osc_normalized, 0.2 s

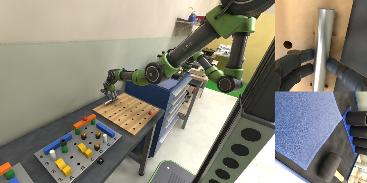R 383 -395 1094, 65 -37 -67, 58 -34 74, 126, tips 0 -75 146, 12 74 147, -12 74 147. L 679 102 892, -7 -10 -99, 100 0 -7, 14, tips 0 15 145, 12 -16 146, -12 -16 146. Base. Camera 80 728 1439, 45 -76 -47, -82 -56 11

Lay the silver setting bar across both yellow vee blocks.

[0.000, 0.000, 0.000, 0.000, 0.000, 0.000, -1.00, 0.000, 0.000, 0.000, 0.000, 0.000, 0.000, 0.000, 0.000, 0.000, -0.014, 0.032, 0.201, 0.001, 0.004, 0.056, 1.00, 0.000, 0.000, 0.000, 0.000, 0.000, 0.000, 0.000, 0.000, 0.000, 0.000, 0.000, 0.000]
